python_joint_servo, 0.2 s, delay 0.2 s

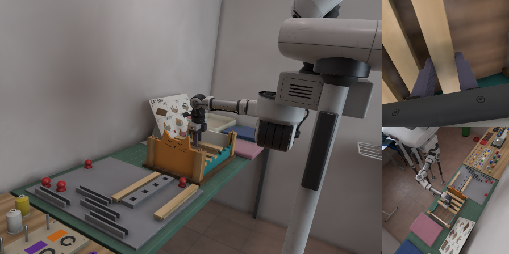R joints 82 89 -94 86 -101 87 4, 682 -406 860, 0 -19 -98, 0 -98 19, 29. Torso joints 633. Base. Camera 100 805 1318, 44 -85 -27, -87 -48 10
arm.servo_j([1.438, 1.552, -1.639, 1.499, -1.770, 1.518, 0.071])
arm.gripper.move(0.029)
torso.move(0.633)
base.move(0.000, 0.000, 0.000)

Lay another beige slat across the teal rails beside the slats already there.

arm.servo_j([1.437, 1.536, -1.656, 1.500, -1.787, 1.500, 0.078])
arm.gripper.move(0.000)
